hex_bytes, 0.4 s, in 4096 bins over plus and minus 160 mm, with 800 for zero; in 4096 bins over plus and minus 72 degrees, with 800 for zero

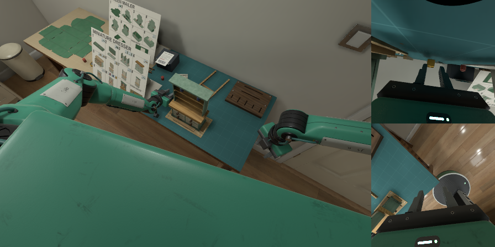R 304 642 224, 0 100 1, 37 1 -93, 50. L -92 821 643, 50 42 76, -84 -1 55, 31. Base. Camera 852, 0 89 46, 100 0 0

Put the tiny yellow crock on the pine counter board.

7FE8047FE8008008008C07877CC9A38008008008F9800800800
